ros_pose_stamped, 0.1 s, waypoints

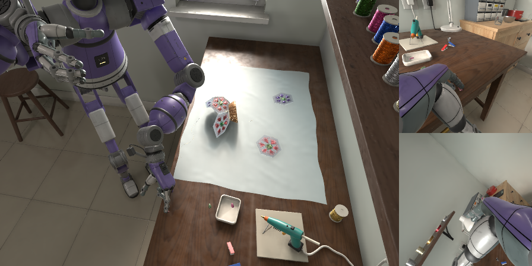R 474 -99 1309, 62 78 -10, 78 -62 2, 96, tips 15 -12 123, 21 106 124, 4 106 125, -13 107 122. L 557 -89 765, 17 -55 -82, -94 -35 3, 61, tips 15 5 124, 15 -98 125, 6 -44 75, -10 -40 66. Camera 956 -173 1590, -52 36 -78, 57 82 -1
right_pose: {position: {x: 0.4741, y: -0.0994, z: 1.3088}, orientation: {x: -0.665, y: -0.329, z: -0.608, w: 0.283}}
right_gripper: {position: 0.0960}
right_thumb: {thumb_x: 0.0150, thumb_y: -0.0121, thumb_z: 0.1231}
right_index: {index_x: 0.0211, index_y: 0.1057, index_z: 0.1242}
right_middle: {middle_x: 0.0040, middle_y: 0.1064, middle_z: 0.1253}
right_ring: {ring_x: -0.0125, ring_y: 0.1067, ring_z: 0.1216}
left_pose: {position: {x: 0.5571, y: -0.0885, z: 0.7653}, orientation: {x: 0.785, y: -0.541, z: 0.238, w: 0.185}}
left_gripper: {position: 0.0610}
left_thumb: {thumb_x: 0.0148, thumb_y: 0.0050, thumb_z: 0.1241}
left_index: {index_x: 0.0146, index_y: -0.0981, index_z: 0.1253}
left_middle: {middle_x: 0.0063, middle_y: -0.0439, middle_z: 0.0747}
left_ring: {ring_x: -0.0100, ring_y: -0.0399, ring_z: 0.0660}

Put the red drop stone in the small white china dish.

right_pose: {position: {x: 0.4745, y: -0.0992, z: 1.3086}, orientation: {x: -0.665, y: -0.327, z: -0.609, w: 0.283}}
right_thumb: {thumb_x: 0.0149, thumb_y: -0.0120, thumb_z: 0.1231}
right_index: {index_x: 0.0211, index_y: 0.1056, index_z: 0.1243}
right_middle: {middle_x: 0.0039, middle_y: 0.1063, middle_z: 0.1253}
right_ring: {ring_x: -0.0126, ring_y: 0.1067, ring_z: 0.1216}
left_pose: {position: {x: 0.5400, y: -0.0780, z: 0.7652}, orientation: {x: 0.785, y: -0.540, z: 0.239, w: 0.188}}
left_thumb: {thumb_x: 0.0149, thumb_y: 0.0050, thumb_z: 0.1241}
left_index: {index_x: 0.0143, index_y: -0.0972, index_z: 0.1256}
left_middle: {middle_x: 0.0055, middle_y: -0.0439, middle_z: 0.0742}
left_ring: {ring_x: -0.0100, ring_y: -0.0398, ring_z: 0.0661}
